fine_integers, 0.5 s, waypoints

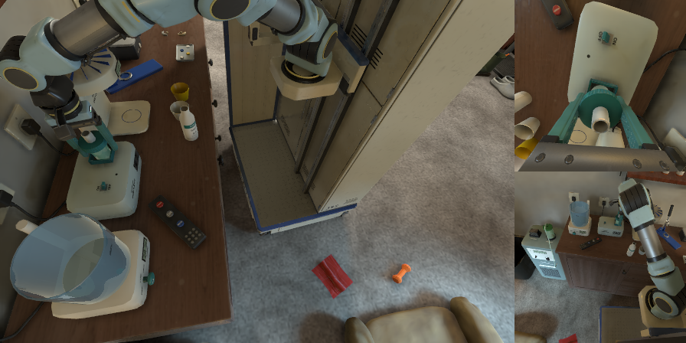R 306 -744 106, -3 0 -100, 7 -100 0, 59. Camera 783 -483 627, -51 18 -84, 27 96 5
30573,-74438,10601,-31367,-1060,419,5908

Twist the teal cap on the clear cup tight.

30545,-74466,11061,-31383,-1061,244,7052
